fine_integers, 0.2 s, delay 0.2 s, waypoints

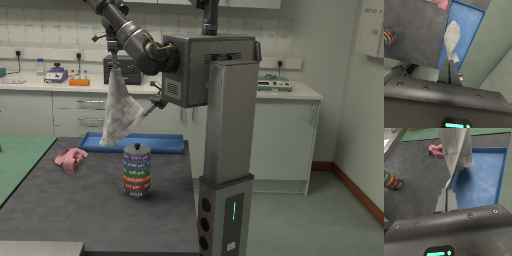R 438 66 187, -1 80 -60, 99 -8 -12, 2. L 484 206 425, -6 -4 -100, 84 -54 -2, 2. Base. Camera -1247 1080 743, 75 -59 -30, -60 -80 5
43803,6609,18659,-17618,-15252,-7536,192,48403,20594,42507,27492,14965,-1066,187,0,0,0

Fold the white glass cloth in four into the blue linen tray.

38456,2643,22757,-20584,-15233,-5669,0,47984,21654,39744,27450,14797,-1745,0,38,0,-3
